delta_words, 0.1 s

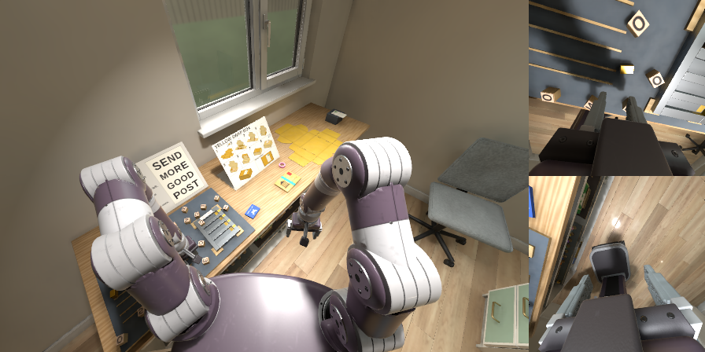R 147 678 299, 0 100 0, 100 0 -8, 94. L -306 779 235, 1 100 0, 64 -1 77, 38. Base. Camera 857, 0 74 67, 100 0 0

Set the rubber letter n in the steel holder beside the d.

R right 0 tipaway 0 L down 3 near 40 cw 19 B500500500
